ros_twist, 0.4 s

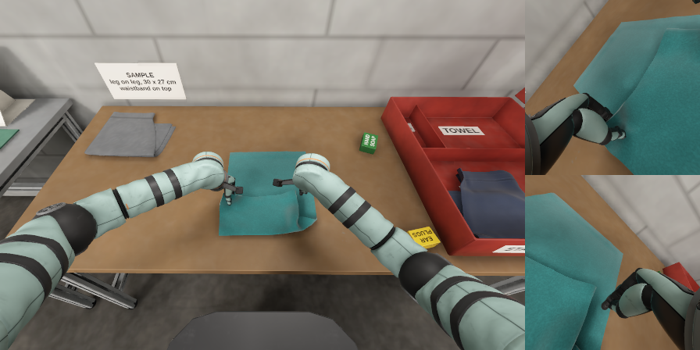R 509 -123 868, -11 0 -99, 96 -25 -10, 0, tips 8 44 100, 16 33 102, 3 47 107. L 502 104 834, -27 0 -96, -95 17 27, 0, tips 14 -30 105, 18 -43 106, 4 -37 104. Base. Head 0 49. Camera 92 0 1466, 63 0 -78, 0 -100 0

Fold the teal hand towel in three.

right_twist: {linear: {x: 0.003, y: -0.003, z: 0.000}, angular: {x: 0.00, y: 0.00, z: 0.00}}
right_gripper: {position: 0.000}
right_thumb: {thumb_x: -0.005, thumb_y: -0.027, thumb_z: 0.012}
right_index: {index_x: 0.003, index_y: 0.018, index_z: 0.005}
right_middle: {middle_x: -0.003, middle_y: 0.009, middle_z: 0.003}
left_twist: {linear: {x: 0.002, y: -0.004, z: -0.001}, angular: {x: 0.00, y: 0.00, z: 0.00}}
left_gripper: {position: 0.000}
left_thumb: {thumb_x: 0.000, thumb_y: 0.000, thumb_z: 0.000}
left_index: {index_x: 0.000, index_y: 0.000, index_z: 0.000}
left_middle: {middle_x: 0.000, middle_y: 0.000, middle_z: 0.000}
cmd_vel: {linear: {x: 0.000, y: 0.000}, angular: {z: 0.000}}
head: {pan: 0.00, tilt: 0.00}
